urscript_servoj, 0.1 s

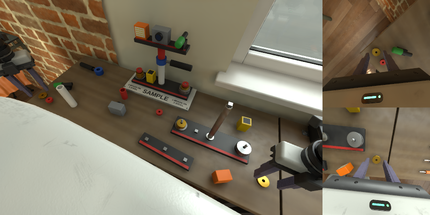R joints 84 54 -100 124 -101 80 -109, 358 -208 40, 0 0 -100, 0 -100 0, 53. L joints 98 98 -112 69 94 -76 30, 268 713 41, 0 0 -100, 87 -50 0, 52. Torso joints 314. Base. Head 28 54. Camera 135 34 514, 52 28 -81, 47 -88 0
servoj([1.4622, 0.9471, -1.7376, 2.1691, -1.7684, 1.3964, -1.8982]) # right
rq_move(150) # right
servoj([1.7099, 1.7170, -1.9532, 1.2018, 1.6405, -1.3345, 0.5305]) # left
rq_move(150) # left
set_torso([0.314])
set_base([0.000, 0.000, 0.0000])
set_head([0.4871, 0.9425])

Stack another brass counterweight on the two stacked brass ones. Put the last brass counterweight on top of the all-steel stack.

servoj([1.4516, 0.9451, -1.7431, 2.1642, -1.7812, 1.3872, -1.8985]) # right
servoj([1.7022, 1.7082, -1.9678, 1.1926, 1.6528, -1.3151, 0.5284]) # left
